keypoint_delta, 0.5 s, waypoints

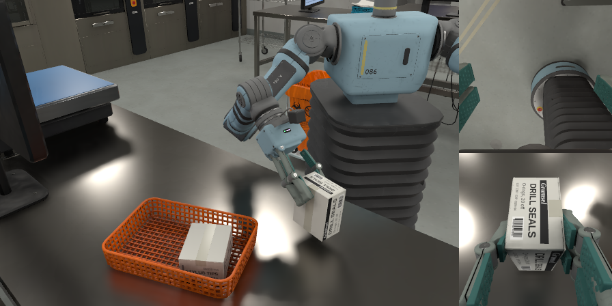R 147 420 631, 45 63 -64, -81 -1 -58, 48. L 651 528 613, 0 100 0, -100 0 -2, 120. Camera 529, -2 47 88, 100 3 0

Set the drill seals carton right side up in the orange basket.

R505492574403503431398505506 L500500501500499499500499499
